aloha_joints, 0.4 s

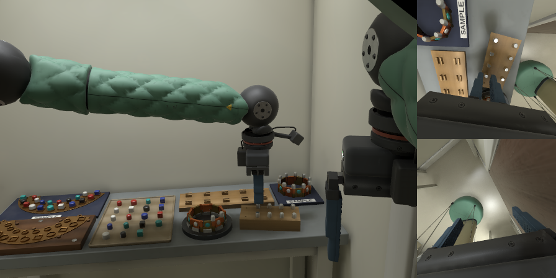R joints -26 26 15 141 33 -115 12, 354 -413 1018, 0 0 -100, 0 -100 0, 110. L joints 57 2 -86 68 -123 80 -16, 748 -217 877, 1 0 -100, -99 -11 -1, 15. Torso joints 943. Base. Camera -13 -324 1256, 92 26 -30, 26 -96 -6
[0.988, 0.037, -1.502, 1.184, -2.142, 1.392, -0.283, 0.14, -0.460, 0.456, 0.266, 2.466, 0.579, -2.005, 0.217, 1.00, 0.943, 0.000, 0.000, 0.000]

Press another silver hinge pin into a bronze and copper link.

[0.980, 0.033, -1.507, 1.166, -2.146, 1.377, -0.290, 0.14, -0.460, 0.456, 0.266, 2.466, 0.579, -2.005, 0.217, 1.00, 0.943, 0.000, 0.000, 0.000]
